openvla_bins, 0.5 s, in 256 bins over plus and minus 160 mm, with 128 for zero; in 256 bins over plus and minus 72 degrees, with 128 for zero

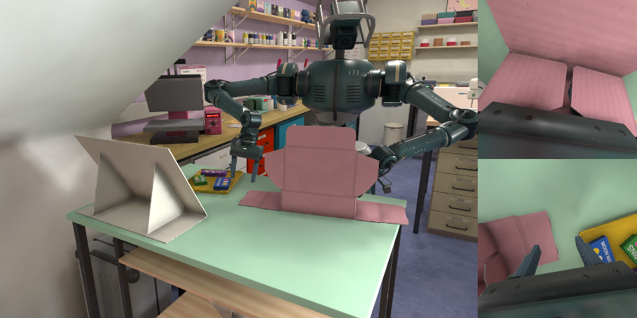R 15 65 1218, -13 97 18, -94 -18 29, 68. L 337 146 1129, -54 73 42, -33 28 -90, 45. Base. Camera 484, -2 -96 -28

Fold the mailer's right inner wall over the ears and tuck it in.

95 160 153 145 127 138 209 128 128 128 128 128 128 106 128 128 128
